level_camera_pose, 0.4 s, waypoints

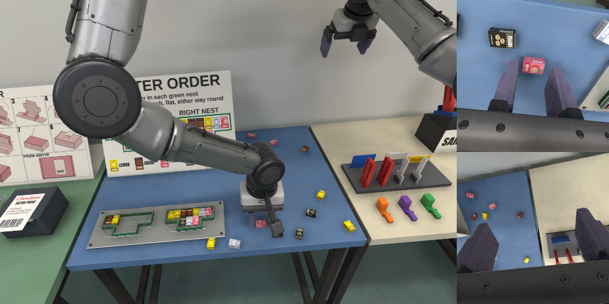R 302 252 743, -2 93 37, 100 0 6, 94. L 48 540 408, 0 100 1, -100 0 -1, 35. Base. Camera 576, -4 63 78, 100 6 0
R575563436498593537600500506094 L512635352500600501400500499035 B500500500

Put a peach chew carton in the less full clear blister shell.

R575563436497593537600500506094 L512638351500600501400500495035
